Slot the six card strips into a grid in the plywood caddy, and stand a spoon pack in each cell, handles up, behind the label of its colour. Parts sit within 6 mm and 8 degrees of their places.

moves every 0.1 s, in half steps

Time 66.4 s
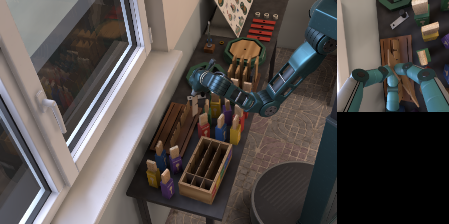C547 R497822573474584548546554430000t500493651i510506652m494504652e566824551

R520500371553460521500
R520504369555460521500
R518506369555460521500
R518508367555458521500
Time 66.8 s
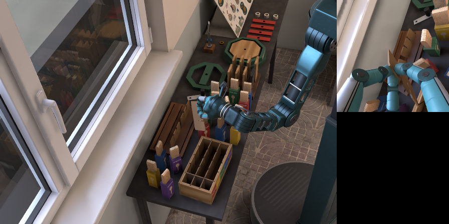C547 R501822547447555564550582471000t500493651i510506652m494504652e585832542

R518508369555460521500
R518508369551462521500
R518508371547462519500
R516508371545464517500
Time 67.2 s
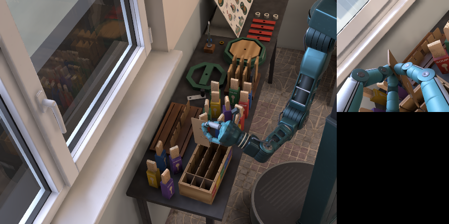C547 R504822520424523561539591515000t500493651i510506652m494504652e595834539

R516510375541468517500
R513524389533474514500
R509540412525480512500
R505548450518486507500
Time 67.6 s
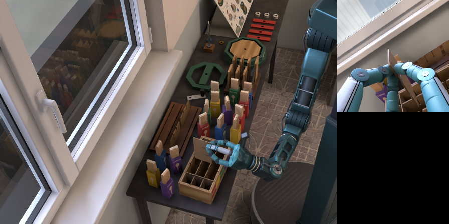C547 R506827498414502550526588541000t500493651i510506652m494504652e595832533

R501546482510492503500
R500530500
R500512502
hold
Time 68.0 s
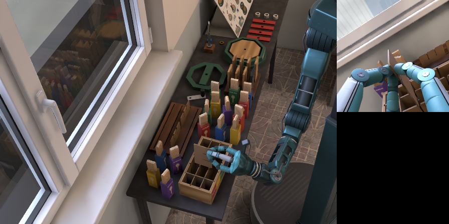C547 R506832498413500548524587544000t500493651i510506652m494504652e595832532

hold
R500502500498498498500
R500506502
R500512502498498500500
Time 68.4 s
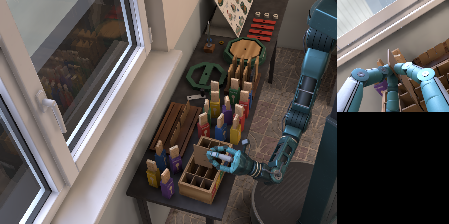C547 R506833498412501548525587543000t500493651i510506652m494504652e595832532

R500516502498498500500
R500520500
R500524500
R500528500
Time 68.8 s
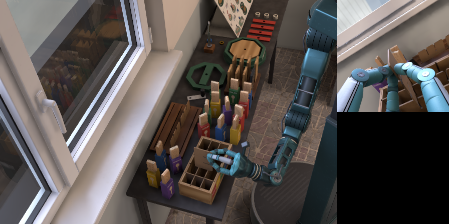C547 R506837498412502547524587543000t500493651i510506652m494504652e595832532

R500532500
R500530500
R500526500
R500518502
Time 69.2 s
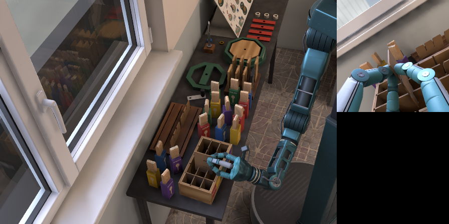C547 R506843498412501547524587543000t500493651i510506652m494504652e594831529

R500510500
R500504500
hold
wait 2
Rt500504497i491495494m508496494
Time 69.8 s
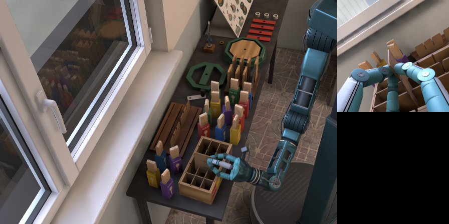C547 R506844498412502547524587543000t500493651i510506652m494504652e593830529

R500502500t500494499i501501498m496502498
Rt500487501i508505500m489507500
Rt500486502i509505501m487507501
hold
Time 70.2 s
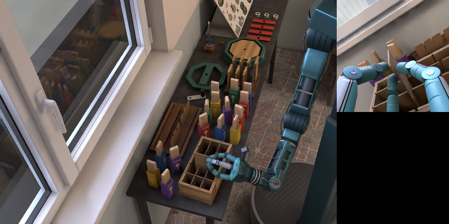C547 R506844498412502547524587543019t500481652i516509652m485508652e593830529

Rt500497500m496502501
Ri501500500
R498500502t500501500
R496500504494500492500
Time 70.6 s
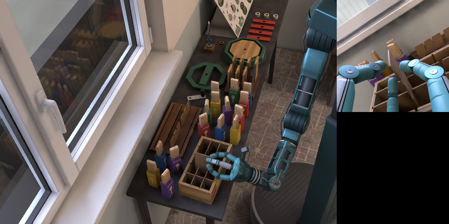C547 R506844498412502547524587543027t500478652i519511653m481511652e593830529

R492502506491502479500
R490504505486502467500
R486504507482500459500
R486502507479500455500
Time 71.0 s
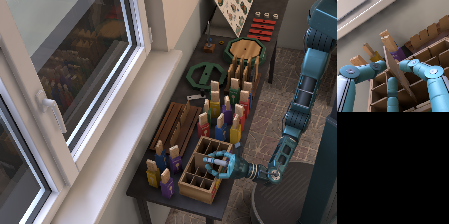C547 R504846499415525547543583534026t500479653i519511653m481511652e595832533

R486502507477500451500
R486502505477498451500
R484502505477498451500
R486502505477500449500
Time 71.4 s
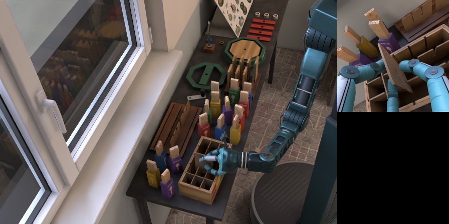C547 R501847500430559539570568522026t500479653i519511653m481511652e593832534

R486504505477500449500
R486504507475500448500
R486504507475500448500
R486504505477500449500
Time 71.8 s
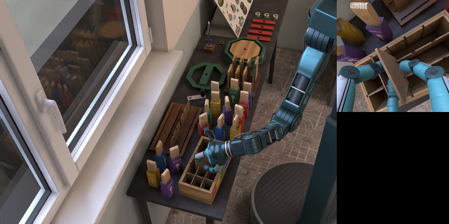C547 R499849501457586527590541513026t500479653i519511653m481511652e584828532

R484506505477500449500
R484506507477500449500
R483506509475500448500
R484506507475500448500
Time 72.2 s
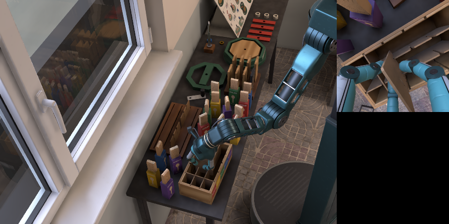C547 R497851502492599512599507509026t500479653i519511653m481511652e569820532

R481506509477500451500
R481506509477500451500
R481508509479500453500
R484506507480500461500
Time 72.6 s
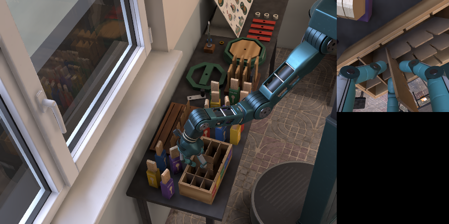C547 R494852503528596496596473510026t500479653i519511653m481511652e553807535

R486506505484500471500
R490506505489500479500
R494504504493500488500
R498502502496500494500
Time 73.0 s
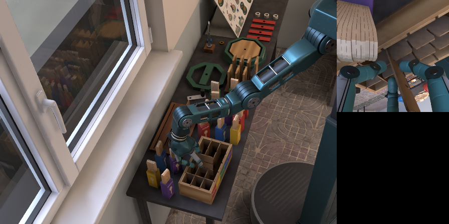C547 R492853504544589488590458513026t500479653i519511653m481511652e544796537

hold
hold
hold
Rt500503500i497499500m502499500
R500502500t500505500i496497500m504497500
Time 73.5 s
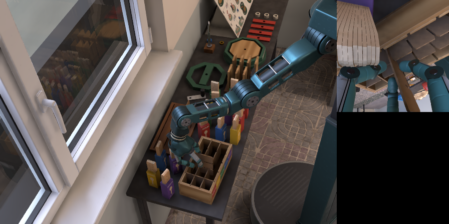C547 R492853504544589488589457514025t500480653i518511653m482511653e544795537

R500502500500498502500t500505500i496497500
Rt500505500i495497500m505497500
Rt500505500i495497500m505497500
Rt500505500i495497500m505497500
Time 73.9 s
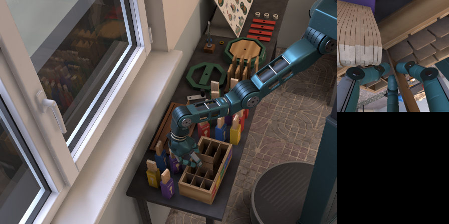C547 R492854504544589488590458514012t500486653i513507653m487507653e544795537

Rt500505500i495497500m505497500
Rt500505500i495497500m505497500
Rt500500499i499500499m505497499
Rt500502499i497498498m502499499
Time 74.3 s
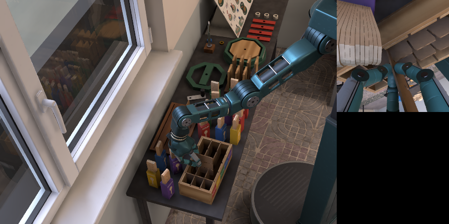C547 R492854504544589488590458514004t500490653i510506654m491505654e544795537

Rt500506497i491495495m506496496
Rt500510495i486492492m511494492
Rt500511494i483490490m514492491
hold
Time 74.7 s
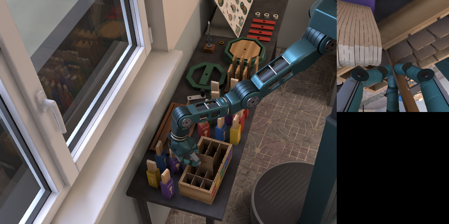C547 R492854504544589488590458514001t500492652i510505653m493504652e544795537

R500498500
R500488500
R500476500
R502464500
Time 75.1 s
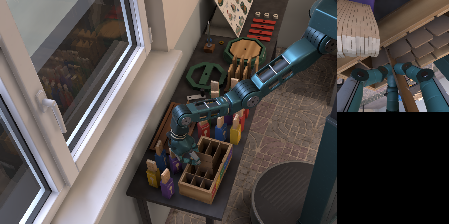C547 R492851504544589488590458514001t500493651i509505653m494504652e544795537

R502458500502500500500
R500450500510502507500
R500444498519504515500
R504444496532504530500
